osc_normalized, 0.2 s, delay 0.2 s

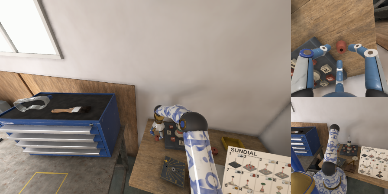R 580 198 69, 1 -2 -100, 82 58 0, 52, tips 0 -34 147, 29 17 147, -29 17 147. Base. Camera 28 173 771, 82 19 -53, 23 -97 0

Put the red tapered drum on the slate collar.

[0.000, 0.004, -0.006, 0.000, 0.000, 0.000, 0.26, 0.000, 0.000, 0.000, 0.000, 0.000, 0.000, 0.000, 0.000, 0.000, 0.000, 0.000, 0.000]
